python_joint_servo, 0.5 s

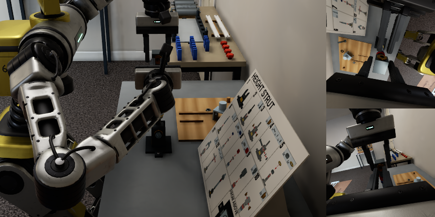R joints 37 65 -43 131 -33 35 -71, 322 -53 292, 1 100 0, 100 -1 0, 12. L joints 125 15 -96 105 -57 85 -3, 322 -6 291, 0 0 -100, -100 1 0, 45. Torso joints 335. Base. Camera 308 -1038 669, 3 89 -46, 100 -3 0
right.servo_j([0.648, 1.131, -0.755, 2.289, -0.571, 0.609, -1.248])
right.gripper.move(0.012)
left.servo_j([2.174, 0.263, -1.669, 1.841, -0.992, 1.490, -0.056])
left.gripper.move(0.045)
torso.move(0.335)
base.move(0.000, 0.000, 0.000)

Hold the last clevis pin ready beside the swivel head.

right.servo_j([0.660, 1.113, -0.752, 2.246, -0.567, 0.641, -1.249])
left.servo_j([2.209, 0.262, -1.628, 1.784, -0.945, 1.556, -0.081])
